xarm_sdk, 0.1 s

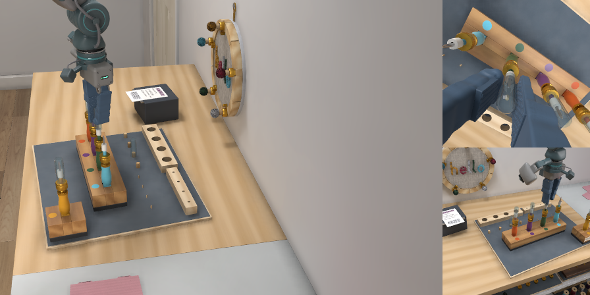R 473 215 196, 0 0 -100, -52 85 0, 16. Base. Camera 625 -1000 822, 11 86 -51, 99 -10 4
arm.set_servo_cartesian([472.8, 215.5, 195.5, 180.0, 0.0, -148.6])
arm.set_gripper_position(155)
base.move(0.0, 0.0, 0.0)

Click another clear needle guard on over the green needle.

arm.set_servo_cartesian([472.9, 215.2, 192.9, 180.0, 0.1, -148.6])
arm.set_gripper_position(4)
base.move(0.2, 0.0, 0.0)
